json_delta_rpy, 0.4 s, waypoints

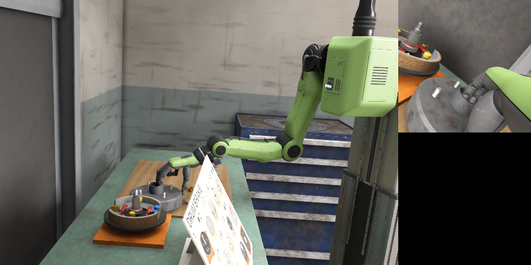R 587 -218 890, 35 -1 -94, 93 -12 35, 71, tips 15 -4 125, 23 81 126, 7 83 125, -10 43 56. Base. Camera 884 1001 1380, -30 -93 -22, -95 29 6

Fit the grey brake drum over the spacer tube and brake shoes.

{"arm": {"position": {"x": 0.2, "y": -0.7, "z": 10.4}, "rotation": {"roll": -0.4, "pitch": -0.1, "yaw": 0.0}, "grip": 0.59, "thumb": {"thumb_x": 2.1, "thumb_y": 41.6, "thumb_z": -1.7}, "index": {"index_x": 0.4, "index_y": -15.1, "index_z": -2.0}, "middle": {"middle_x": -1.6, "middle_y": -16.9, "middle_z": -4.5}, "ring": {"ring_x": 0.0, "ring_y": 0.1, "ring_z": 0.0}}}
